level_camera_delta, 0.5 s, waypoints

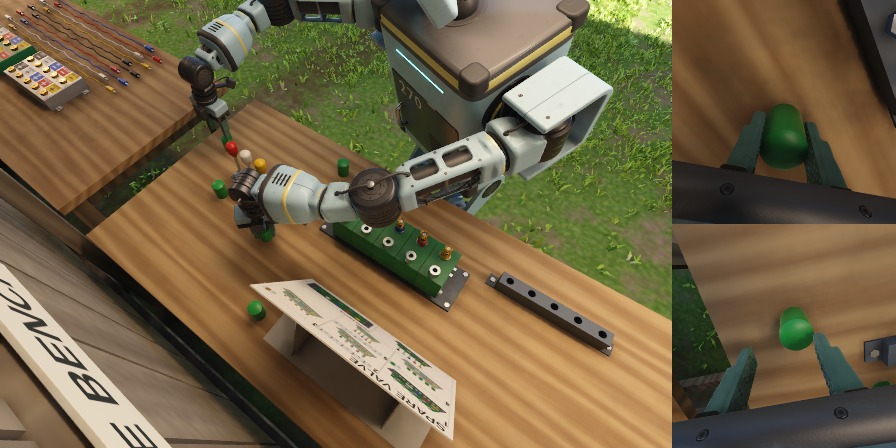R -395 824 861, 0 100 0, 80 -1 -60, 56. L -226 880 514, -1 100 0, 99 0 15, 35. Base. Camera 904, -3 85 52, 100 3 0

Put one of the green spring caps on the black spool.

R500500500 L513458502500503500465 B500500500
